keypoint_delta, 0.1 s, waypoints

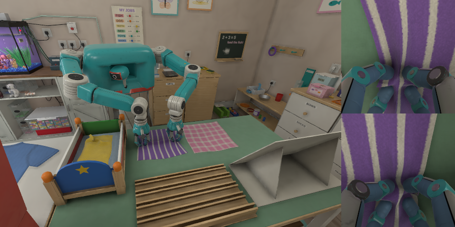R -133 539 626, 0 100 0, -86 0 51, 17, tips 0 -15 123, 17 0 123, 0 16 123, -20 0 124. L 36 539 665, 0 100 0, -52 0 -85, 18, tips 0 15 123, 16 0 123, 0 -16 123, -20 0 124. Base. Camera 546, 1 50 87, 100 -3 0

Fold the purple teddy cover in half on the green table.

R499504501496499500506499494t500504500i496500500m500496500r505500499 L502503500502501505496501495t500496500i496500500m500504500r505500500 B499500500
